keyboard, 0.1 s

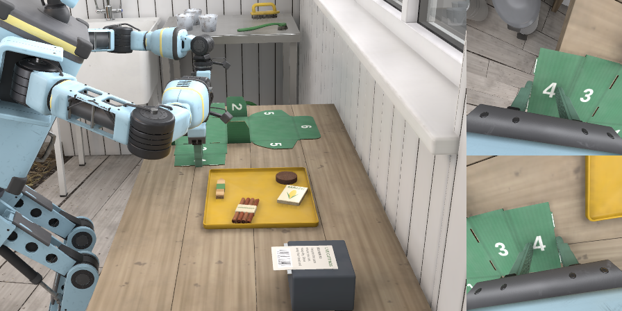R -116 653 1507, -1 99 10, 2 10 -99, 46. L -122 656 2014, 0 99 -11, 2 -11 -99, 46. Base. Camera 669, -1 40 92, 100 3 0

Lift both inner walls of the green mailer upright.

R> w1 x1 L> s1 x1
